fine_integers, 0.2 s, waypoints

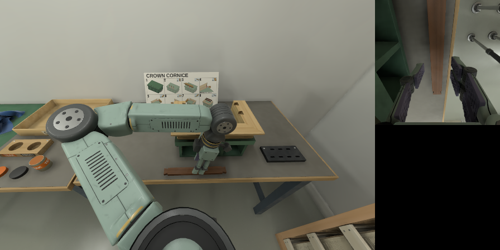R 509 -73 872, 1 22 -98, -100 6 0, 48. Base. Camera 238 -7 1352, 72 -6 -69, -8 -100 0
50905,-7285,87174,-20439,21646,2269,4844,0,0,0

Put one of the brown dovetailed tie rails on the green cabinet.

51021,-7094,85374,-20537,21561,2279,4843,6,-4,-1
